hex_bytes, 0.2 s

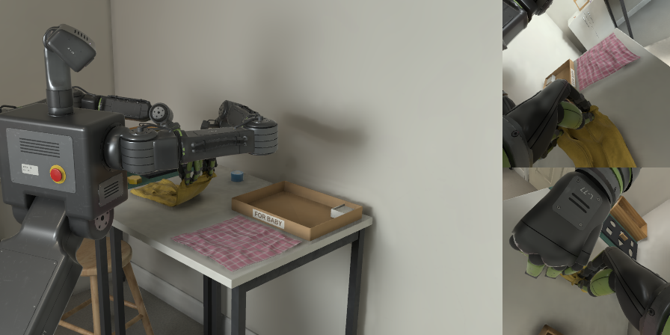R -131 650 1936, 6 100 -7, -78 10 62, 1, tips 15 35 125, 24 49 125, 4 52 126, -12 47 122, -28 49 109. L -187 652 1854, 7 100 -4, -79 8 61, 1, tips 15 -35 125, 21 -51 126, 5 -52 126, -13 -48 122, -27 -49 110. Base. Camera 753, 1 31 95, 100 -2 0

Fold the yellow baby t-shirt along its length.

80386E7938477FC803FFF8008008008008008008008008008008008008008008007FD86F790831807807FFF800800800800800800800800800800800800800800800800800800
